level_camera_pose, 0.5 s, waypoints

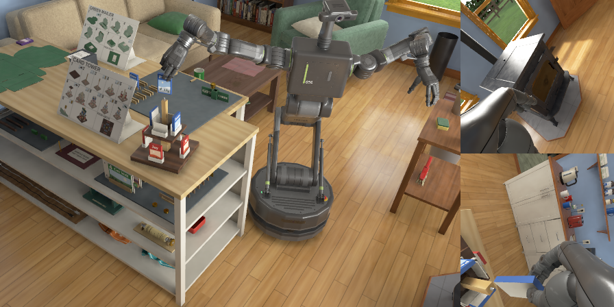R -195 782 1512, -48 87 15, -19 6 -98, 8, tips 14 33 124, 24 56 126, 6 56 125, -10 43 56, -22 42 51. L 915 890 1668, 0 100 0, -44 0 90, 96, tips 15 12 123, 21 -106 124, 4 -106 125, -13 -107 122, -28 -104 102. Base. Camera 1183, 4 60 80, 100 -7 0
R451696628452587515481506402008t500500500i500500500m500500500r500500500l500500500 L729723667500600500456500590096t500500500i500500500m500500500r500500500l500500500 B500500500

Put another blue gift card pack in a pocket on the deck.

R446725616452583528465511407000t502511497i499495498m500495498l501500501
